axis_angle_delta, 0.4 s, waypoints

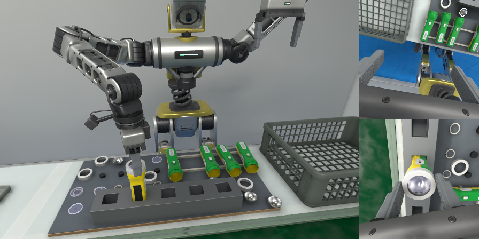R 515 -209 181, 0 0 -100, -97 -25 0, 52. L 326 237 452, 0 0 -100, 0 -100 0, 110. Base. Camera 957 -138 520, -89 10 -44, 12 99 -2

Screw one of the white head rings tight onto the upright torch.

right position: 0.0 0.1 0.0; rotation: 0.00 0.00 -1.00 40.0; gripper: 5.0
left position: 0.0 0.0 0.0
base: 0.0 0.0 0.0
